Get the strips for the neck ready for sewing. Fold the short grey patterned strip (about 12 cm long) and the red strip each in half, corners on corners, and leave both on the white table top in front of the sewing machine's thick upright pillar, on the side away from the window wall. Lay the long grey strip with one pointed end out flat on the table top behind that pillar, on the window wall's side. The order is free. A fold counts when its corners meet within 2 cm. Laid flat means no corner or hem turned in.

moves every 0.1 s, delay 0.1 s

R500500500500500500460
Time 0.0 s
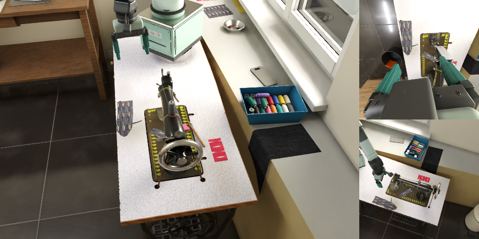C545 R458661495503600493595499532094e481554560

R504500498499497500460
R510500494498491501460
R520499488497483502460
R530499482496474502460
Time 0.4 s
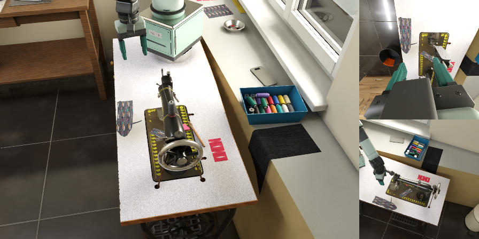C545 R462661492503600491590501543054e482554560

R537499478495469503468
R540499477494466504500
R541500476493465504500
R539502477493465505500
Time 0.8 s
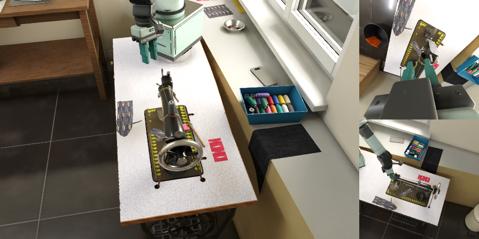C545 R480661482504598483555512583022e485555558

R538505479493465506500
R538507479493464506500
R534510481493466507500
R534514482493466508500e503508485
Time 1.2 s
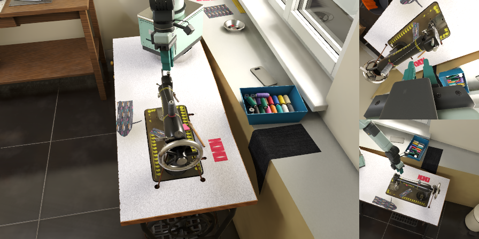C545 R494664475505597477512523597022e488558554

R533517483493466508500
R531520484493466509500
R530524486492466510500
R529528488492466510500
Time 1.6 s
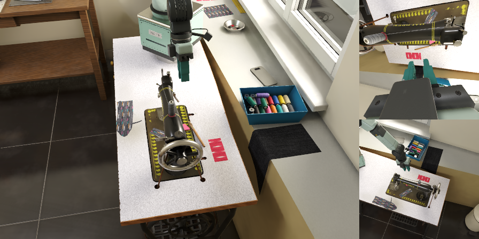C545 R508672468506595469461531587022e491562546

R526531489492467511500
R525533490492467512500
R523535491493468512500
R522538492493468513500
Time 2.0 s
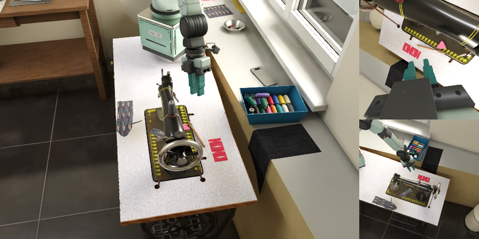C545 R519688464507592461417527549022e498570538

R522541493492467514500
R522540494492468514500
R520538494492470514500
R519537494492471514500
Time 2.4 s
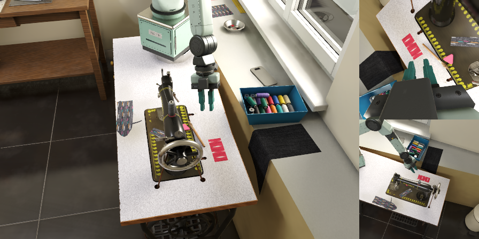C545 R527703462508589455401514510022e514582532

R516531494494476512500
R512522496496483509500
R506511497497491505500
hold
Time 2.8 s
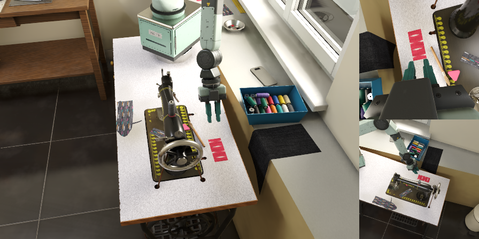C545 R533712460509587451402500482022e527592531

R500500500
hold
hold
R500504498
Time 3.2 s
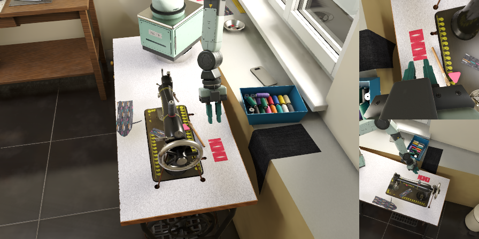C545 R533713460509586451402500482022e527592531

R501510495
R501518491
R502525486
R502529485
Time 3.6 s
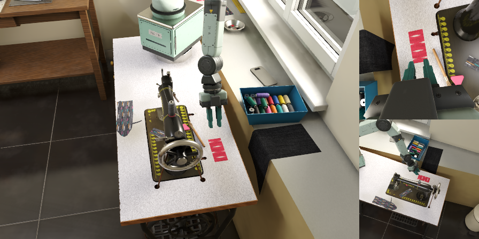C545 R533719457509587451402500482022e528598528

R502527487
R502519491
R501514494
R501510496
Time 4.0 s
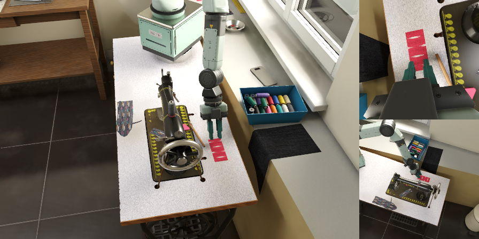C545 R534729452509587451402500482022e528608523

R500509498
R500507498
hold
hold
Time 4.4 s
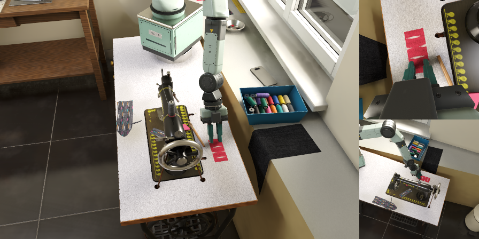C545 R534730451509586451402500482022e528610523

R500502501500500500497
hold
R500502501500500500497
R500502501500500500497
